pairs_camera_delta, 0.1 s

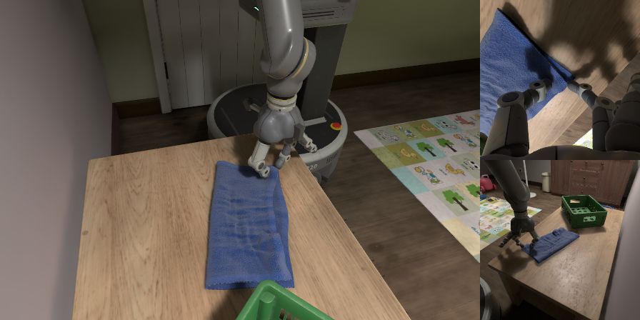R 81 15 738, -2 74 67, 74 -44 51, 29, tips 0 -27 176, 30 125 157, 0 25 178, -30 121 160. Camera 534, 3 -74 -67

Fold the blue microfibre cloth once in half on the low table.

position x=-3 y=+2 z=-2 rotation rx=+0.0 ry=+0.0 rz=+0.0 grip=-9 thumb thumb_x=+0 thumb_y=+5 thumb_z=+0 index index_x=+0 index_y=+0 index_z=+1 middle middle_x=+0 middle_y=-5 middle_z=+0 ring ring_x=+0 ring_y=+4 ring_z=-4
